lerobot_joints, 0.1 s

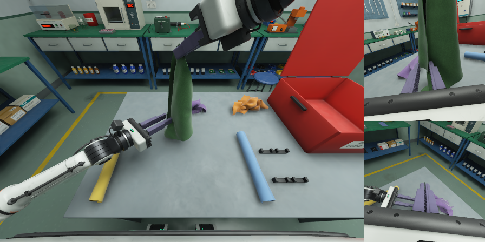R joints 163 26 -138 118 -55 16 25, 484 3 1187, 58 58 -57, 70 -71 1, 2. L joints 19 52 -47 121 18 -14 -149, 502 66 920, 69 -70 -17, -71 -70 1, 26. Torso joints 332. Base. Head 0 48. Camera 149 0 1299, 67 0 -74, 0 -100 0
{"right_j1.pos": 162.9, "right_j2.pos": 25.9, "right_j3.pos": -138.0, "right_j4.pos": 117.9, "right_j5.pos": -55.0, "right_j6.pos": 15.9, "right_j7.pos": 25.2, "right_grip.pos": 2, "left_j1.pos": 19.0, "left_j2.pos": 51.8, "left_j3.pos": -46.6, "left_j4.pos": 121.3, "left_j5.pos": 18.2, "left_j6.pos": -13.9, "left_j7.pos": -149.0, "left_grip.pos": 20, "t1.pos": 331.9, "forward.pos": 0.0, "left.pos": 0.0, "turn_left.pos": 0.0, "pan.pos": -0.1, "tilt.pos": 48.1}

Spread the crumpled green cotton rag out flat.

{"right_j1.pos": 163.0, "right_j2.pos": 25.8, "right_j3.pos": -138.0, "right_j4.pos": 118.0, "right_j5.pos": -55.0, "right_j6.pos": 15.8, "right_j7.pos": 25.3, "right_grip.pos": 0, "left_j1.pos": 19.0, "left_j2.pos": 51.8, "left_j3.pos": -46.6, "left_j4.pos": 121.3, "left_j5.pos": 18.2, "left_j6.pos": -13.9, "left_j7.pos": -149.0, "left_grip.pos": 20, "t1.pos": 331.9, "forward.pos": -0.1, "left.pos": 0.0, "turn_left.pos": 0.0, "pan.pos": -0.1, "tilt.pos": 48.1}
